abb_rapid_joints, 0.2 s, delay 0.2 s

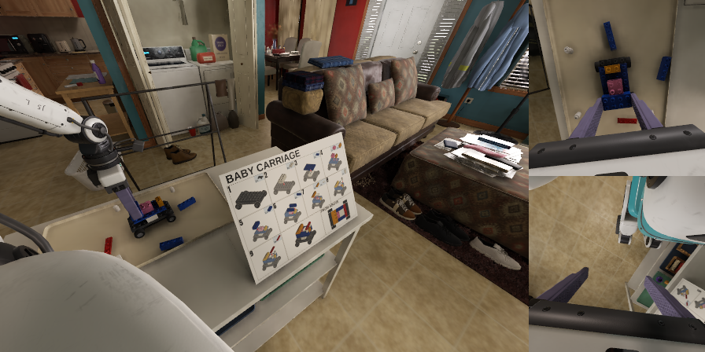R joints 113 52 -70 137 -52 104 -88, 242 -185 285, 0 0 -100, 0 100 0, 128. L joints 1 129 -53 101 -44 44 -45, 240 613 89, 0 0 -100, -27 -96 0, 62. Torso joints 328. Base. Head 35 38. Camera 141 50 530, 65 45 -62, 57 -82 0
T_ROB_R: MoveAbsJ [113.4,52.1,-70.5,136.6,-51.5,103.6,-88.1], vmax, fine, tool0;
T_ROB_R: g_MoveTo 128.0;
T_ROB_L: MoveAbsJ [0.8,128.8,-53.3,100.9,-43.8,43.8,-45.4], vmax, fine, tool0;
T_ROB_L: g_MoveTo 62.3;
Set_torso [328.5];
Set_base [0.0,0.0,0.0];
Set_head [35.0,38.0];

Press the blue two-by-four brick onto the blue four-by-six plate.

T_ROB_L: MoveAbsJ [0.3,128.5,-53.1,101.3,-44.2,43.0,-44.8], vmax, fine, tool0;
T_ROB_L: g_MoveTo 52.3;
Set_base [-0.2,0.0,0.0];
